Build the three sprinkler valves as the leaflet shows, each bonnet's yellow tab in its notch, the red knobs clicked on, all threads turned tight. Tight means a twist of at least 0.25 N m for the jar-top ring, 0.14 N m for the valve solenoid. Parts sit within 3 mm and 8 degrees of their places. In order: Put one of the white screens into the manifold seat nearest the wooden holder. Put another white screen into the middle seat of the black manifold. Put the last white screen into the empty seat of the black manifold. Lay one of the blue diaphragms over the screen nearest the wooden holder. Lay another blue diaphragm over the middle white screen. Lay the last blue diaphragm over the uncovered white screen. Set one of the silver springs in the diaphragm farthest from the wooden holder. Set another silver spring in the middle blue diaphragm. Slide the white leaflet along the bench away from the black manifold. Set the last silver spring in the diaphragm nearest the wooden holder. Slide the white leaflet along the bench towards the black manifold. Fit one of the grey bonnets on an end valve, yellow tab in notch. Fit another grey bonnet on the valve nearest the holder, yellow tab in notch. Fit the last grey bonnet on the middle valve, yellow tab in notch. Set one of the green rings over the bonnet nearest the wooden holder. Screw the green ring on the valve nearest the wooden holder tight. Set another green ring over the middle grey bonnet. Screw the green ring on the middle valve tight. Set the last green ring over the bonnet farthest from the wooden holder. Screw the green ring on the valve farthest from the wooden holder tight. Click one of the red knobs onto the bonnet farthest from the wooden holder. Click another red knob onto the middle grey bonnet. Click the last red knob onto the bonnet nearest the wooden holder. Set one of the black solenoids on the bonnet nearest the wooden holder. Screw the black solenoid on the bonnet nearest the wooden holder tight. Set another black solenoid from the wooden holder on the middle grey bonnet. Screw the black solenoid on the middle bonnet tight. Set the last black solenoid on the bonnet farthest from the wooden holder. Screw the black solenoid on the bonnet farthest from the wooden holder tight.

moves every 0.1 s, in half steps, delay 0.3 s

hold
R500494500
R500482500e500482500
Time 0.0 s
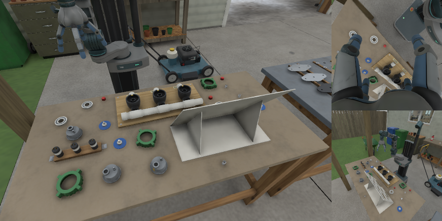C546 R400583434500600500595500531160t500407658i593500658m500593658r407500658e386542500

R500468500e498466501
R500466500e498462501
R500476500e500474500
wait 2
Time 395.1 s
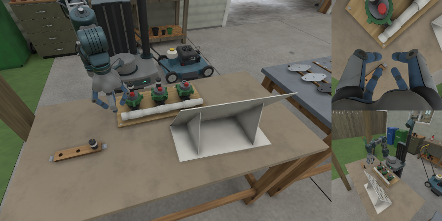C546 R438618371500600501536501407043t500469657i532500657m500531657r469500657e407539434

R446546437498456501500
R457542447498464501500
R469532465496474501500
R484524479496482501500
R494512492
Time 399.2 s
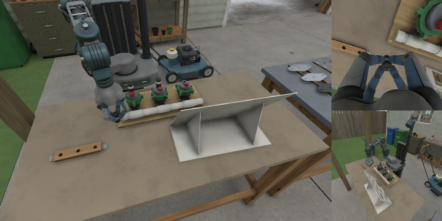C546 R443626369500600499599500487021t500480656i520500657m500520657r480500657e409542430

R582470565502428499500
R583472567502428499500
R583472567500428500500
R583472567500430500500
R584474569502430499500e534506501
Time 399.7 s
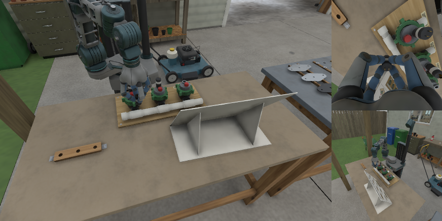C546 R465618387500600500585500553021t500480656i520500657m500520657r480500657e414539436

R584476569503428501500
R583478567500428500500
R585482566500428500500
R586484568500430500500
R584486569502432499500
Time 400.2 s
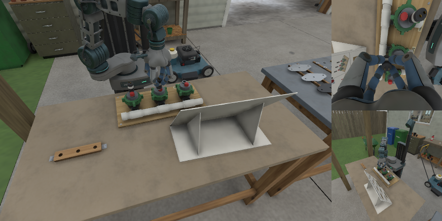C546 R488611406500600500533500594021t500480656i520500657m500520657r480500657e423539438

R583492567502436499500
R573502559500446500500
R562512550500456500500t500509496m499482490
R540518531502468499500
R519520514501478497500
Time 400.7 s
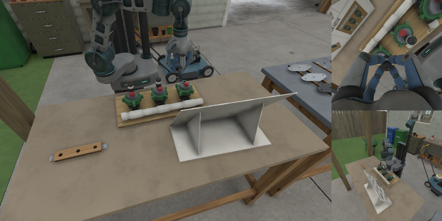C546 R511608424500600500471500596021t500480656i520500657m500520657r480500657e438540436

R505514504
hold
R500500500500500500500
hold
hold
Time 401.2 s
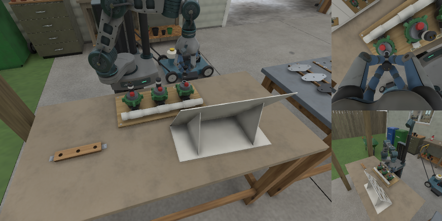C546 R518612430500600500450500587021t500480657i520500656m500520657r480500657e447542437

R500516500500486500500
R500532500500472500500
R500536500500470500500i485499492m499483491r517499491
R499530498500476500500
R499520498500482500500
R502512499502488499500i485499492m499482490r517499491e500510500
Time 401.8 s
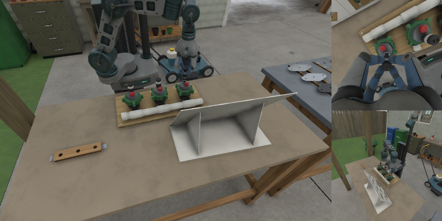C546 R518615430500600500442500581021t500480657i520500656m500520657r480500657e447542437

R502506499i485499492m499482490r517499491
Ri485499492m499483490r517499491
Ri485499492m499483491r517499491
Ri485499492m499482491r517499491
R500498500500504500500i485499492m499482491r517499491
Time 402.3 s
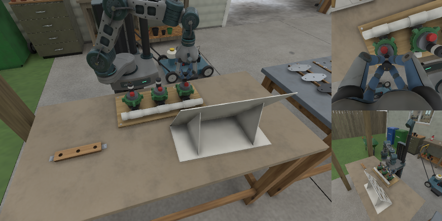C546 R518621429500600501430499571021t500480657i520500656m500520657r480500657e448544437

R500500500500532500500i485499492m499482491r517499491
R500500500500564500500i485499492m499482491r517499491
R500500500500590500500i485499492m499482491r517499491
R500500500498606501500i485499492m499482491r517499491
R500500500498614501500i485499492m499482491r517499491
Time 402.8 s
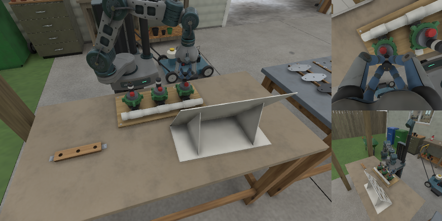C546 R518621429500600501443499582021t500480657i520500656m500520657r480500657e447544437

R500500500500616500500i485499492m499482491r517499491
R500500500500616500500i485499492m499483491r517499491e498508504
R501500502500616500500i485499492m499483491r517499491
R501500502500616500500i485499492m499483491r517499491
R501500502502614499500i485499492m499483491r517499491
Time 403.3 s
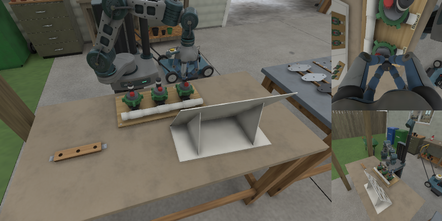C546 R518621429500600500539500592021t500480657i520500656m500520657r480500657e447544437

R501500502502614499500i485499492m499483491r517499491
R501500502500616500500t500509496i485499493m499483491r517499491e502508503
R501500502501616502500i485499493m499483491r517499491
R501500502500616500500i485499493m499483491r517499491
R501500502500614500500i485499493m498483491r517499491
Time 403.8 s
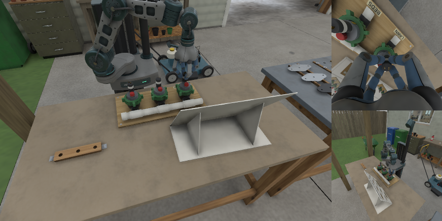C546 R518621430501600500600499510021t500480657i520500656m500520656r480500657e447545438

R501500502502614499500i485499492m498483491r517499491
R503500501502616499500i485499493m498483491r518499491e497510502
R503500501500616500500i485499493m498483491r518499491
R503500501500616500500i485499493m498483492r517499491
R503500501500614500500i485498492m498483491r517499491
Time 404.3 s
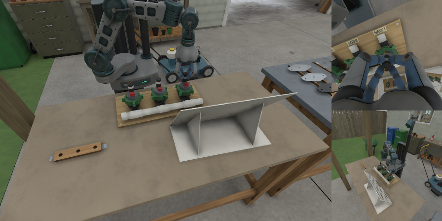C546 R518621430500600500555500417021t500480657i520500656m500520656r479500657e447546438

R502500499499614498500i486498492m498483491r518498490
R502500499499612498500i485498492m498483491r518498490e496508505
R502500499500596500500i486498493m498483491r518498491
R502498499500572500500i486498493m498483491r517498491
R503500501500540500500i485498493m498483491r517498491
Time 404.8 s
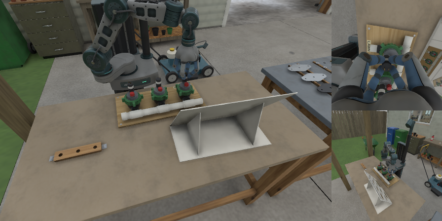C546 R518621430500600500453499412021t500480657i520500656m500520657r479500657e448547439

Ri485498493m498483491r518498491
Ri485498493m498482491r518498491
Ri485498493m498483491r518498491
R500500500500500500500i485498493m498483491r518498491
Ri485498493m498483491r518498491
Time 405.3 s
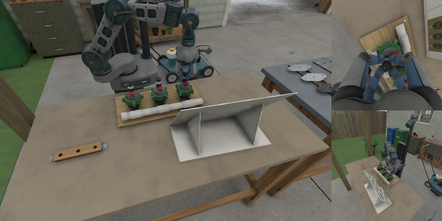C546 R518621430499600500419499441021t500480657i520500656m500521657r480500656e448549439

Ri485498492m498483491r518498491
Ri485498492m498483491r518498491
Rt500507497i487499494m498485493r515499492
R501500502500498500500t500503499i495499498m499494497r506499497
R503500501500496500500t500499500i501500500m500501500r499500500
R501500502500482500500t500497500i503500500m500503500r497500500
R500500500502462499500t500495500i505500500m500504500r496500500
R500500500502436499500
R499500498500414500500i502500500
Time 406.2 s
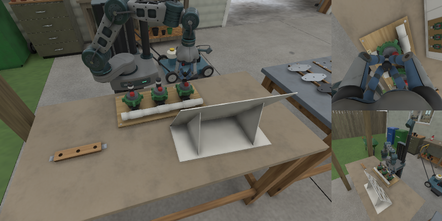C546 R519621430499600500421499439024t500479657i521500657m500522657r478500657e448549439

R500500500500400500500t500498500i502500500m500501500
R498500501500392500500m500501500r498500500
R497500499500388500500t500498500m500501500
R500498500500388500500i502500501e498500501
R500500500500388500500m500501501r499500501
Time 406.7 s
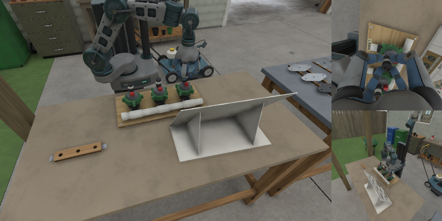C546 R519621430500600500482500402033t500474657i525500657m500526657r475500657e448547439

R500500500500388500500
R500500500500388500500m500501500
R500500500500388500500
R500500500500388500500
R500500500500388500500e500502500
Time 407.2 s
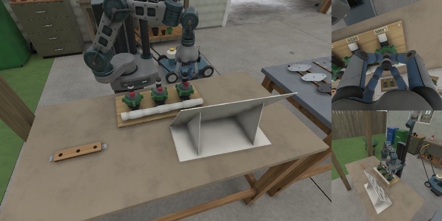C546 R518621430500600500576500436036t500473657i527500657m500527658r472500658e447546438

R500500500500388500500
R500500500500386500500
R500500500500386500500
R500500500498388501500
R500498500497388499500
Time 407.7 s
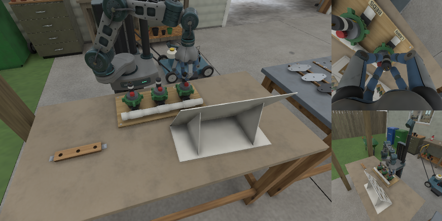C546 R518621430500600500594499535036t500473657i527500658m500528657r472500658e447545438

R500500500500388500500
R500500500500388500500e498502501
R500500500500388500500
R498500501500392500500
R500500500500398500500
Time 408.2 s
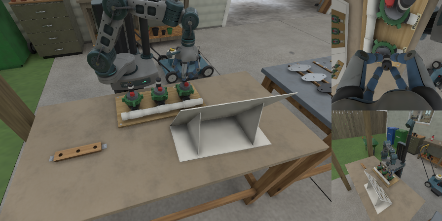C546 R518621430500600500516500599036t500473657i527500658m500528657r472500658e448544437

R499500498500416500500
R498498501499438498500
R500498500499464498500
R500500500
hold
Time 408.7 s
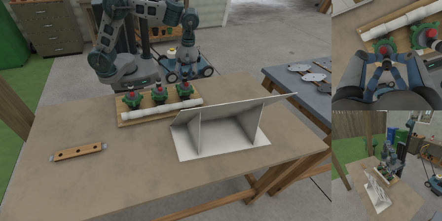C546 R518621430500600500433499574036t500473657i527500658m500528657r472500658e448543437

hold
Rt500502501i496500500m500497501r504500500
R500500500500502500500t500511501i488500500m500489501r512500500
R500500500500506500500t500511500m500488500
R500500500500512500500t500503498i495500498m500495498r505500498
R500500500500532500500t500504496i490500494m500491494r509500494
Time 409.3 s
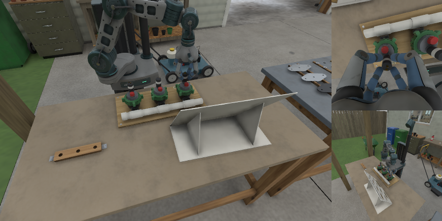C546 R518621430500600500425500567035t500473657i527500658m500527657r473500658e447543437

R500502500500556500500t500509494i484500490m500485490r516500490
R500500500500584500500t500510495i482500491m500483491r518500491e504508502
R500498500500604500500i483500491r517500492
R500498500500612500500m500484492
R500498500500614500500
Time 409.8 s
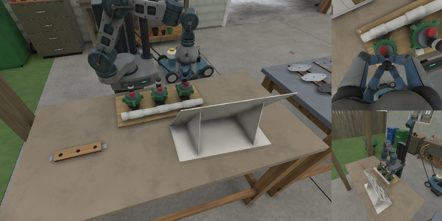C546 R518621430500600500444500583022t500479656i521500657m500521657r480500657e447543437

R500498500500614500500
R500498500500614500500e499508503
R501498502500614500500
R500498500502614499500
R500498500502614499500
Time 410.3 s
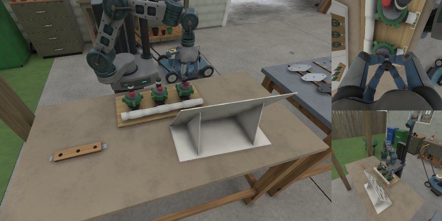C546 R518621429500600500541500591022t500480656i521500657m500520657r480500657e447544437

R501498502500614500500
R501498502500614500500
R501498502500614500500e499508503
R501498502500616500500
R501498502502616499500
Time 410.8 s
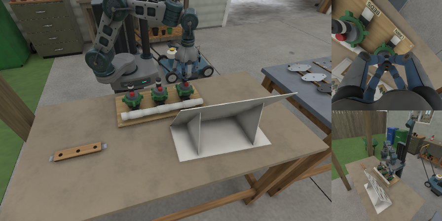C546 R518621429500600500600500508022t500480656i520500657m500520657r480500657e447545438

R500498500502614499500
R500498500499614498500
R503498501500614500500e498508504
R501498502500614500500
R500498500500614500500t500508496r517500490
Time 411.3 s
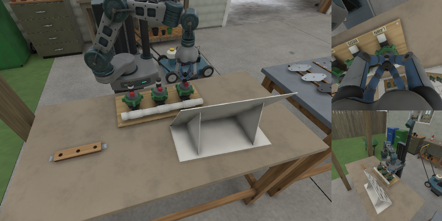C546 R518622430500600500554500416022t500480656i520500657m500520657r480500657e447546438

R502498499499610498500
R500496500499594498500
R500496500500572500500
R502496499500540500500
Re499506503
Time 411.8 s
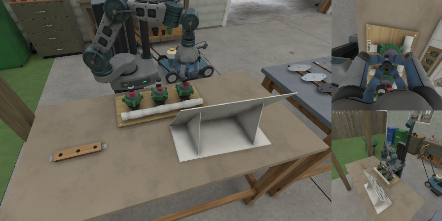C546 R518622430499600500454500411022t500480656i520500657m500520657r480500657e448547439

hold
hold
Rt500506498i487500494m500488495r513500494
R500496500500494500500t500502499i496500498m500496498r505500498
R500496500500478500500t500499500i501500500m500501500r499500500
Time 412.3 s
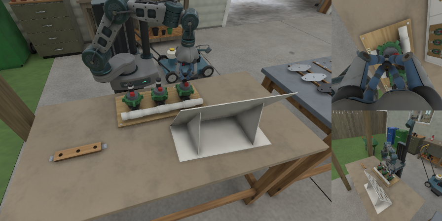C546 R518622430499600500427499432022t500480656i520500657m500520657r480500657e448548439

R500498500500458500500t500497500i503500500m500503500r497500500
R500498500500434500500t500496500i503500500m500503500r496500500
R500500500500412500500i503500500
R500502500500398500500i503500500m500503500
R500500500500392500500t500499500i503500500r498500500e500500500
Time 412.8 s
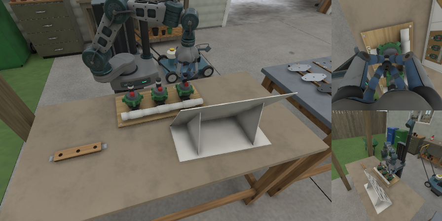C546 R518621430500600500438500421026t500478656i522500657m500523657r478500657e447548439

R500500500501390502500t500498501m500502500r498500500
R498500501501390502500m500502500
R500500500500392500500
R500500500500392500500r499500500
R500500500500390500500
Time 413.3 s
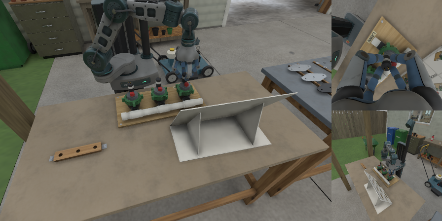C546 R518621430500600500527500404033t500474657i526500657m500526657r474500657e447547438

R500500500500390500500e498502501
R500500500500390500500
R498498501500390500500
R502500499500390500500
R500500500500390500500
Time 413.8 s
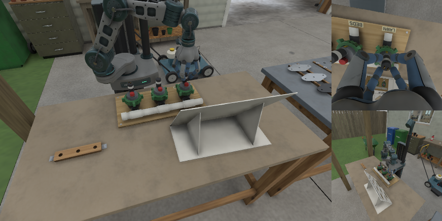C546 R519621430500600500596500473035t500473657i527500657m500528657r473500657e447546438

R498500501500390500500
R500500500498392501500
R500500500498392501500e502502503
R500500500500390500500
R498498501500390500500
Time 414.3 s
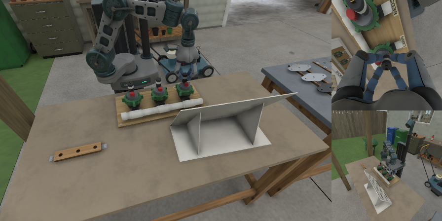C546 R518621430500600501573499569035t500473657i527500657m500528657r473500657e447544437

R500500500500392500500
R500500500500396500500
R499500498500404500500
R500498500499422498500
R501500502500442500500
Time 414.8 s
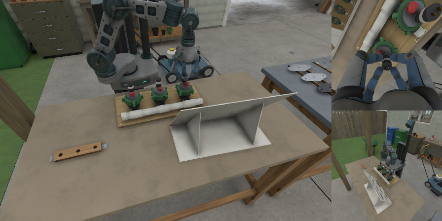C546 R518621430500600500480500598035t500473657i527500657m500528657r473500657e448544437

R500500500500470500500
hold
hold
R500500500500500500500
R500500500
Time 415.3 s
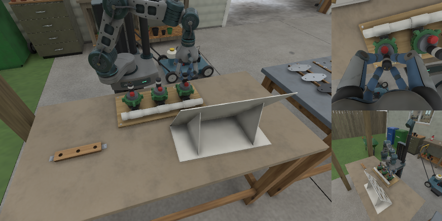C546 R518621430500600500426500567035t500473657i527500657m500528657r473500657e448543437

Rt500506500i495500500m500495500r505500500
Rt500511500i489500500m500488500r511500500
R500500500500502500500t500508500i492500500m500491500r509500500
R500500500500506500500t500503498i495500498m500495498r505500498
R500500500500512500500t500506495i489500493m500490493r509500494e499508503
R500502500500532500500t500509494i485500491m500486491r513500492
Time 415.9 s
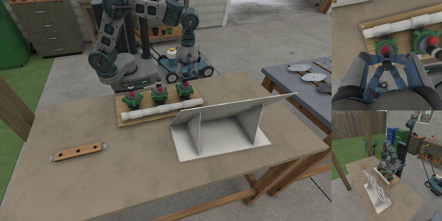C546 R518621430500600500426500567023t500479658i522500658m500522658r479500658e448543437

R500500500500556500500t500507497i489500494m500489494r509500495
R500498500500582500500i489500495m500489495r510500495
R500498500500602500500t500508497i487500494m500487494r512500495
R500498500500612500500t500509496i485500493m500485493r513500494
R500498500500614500500t500510495i484500492r514500493
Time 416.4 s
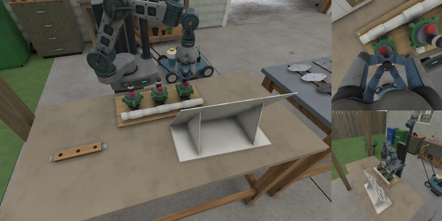C546 R518622429500600500451500587022t500480656i521500656m500521656r480500656e448544437

R501498502500612500500e499508503
R501498502500612500500
R501498502500614500500
R501498502500614500500
R501498502500612500500
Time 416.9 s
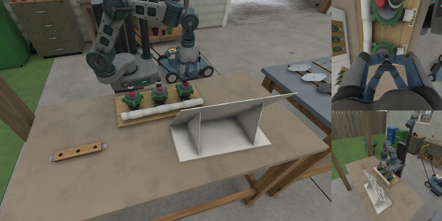C546 R518622429500600500550500587021t500480656i521500656m500521656r480500656e448544437

R501498502500612500500e497504502
R501498502500612500500
R501498502499614498500
R503498501500614500500
R503498501502612499500e501512502
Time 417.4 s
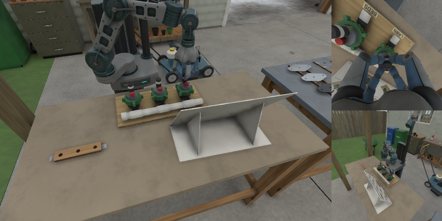C546 R518622429500600500600500499021t500480656i521500656m500521656r480500656e448545438

R503498501500612500500
R501498502499614498500
R502498499499614498500
R502496499499612498500
R502498499500612500500
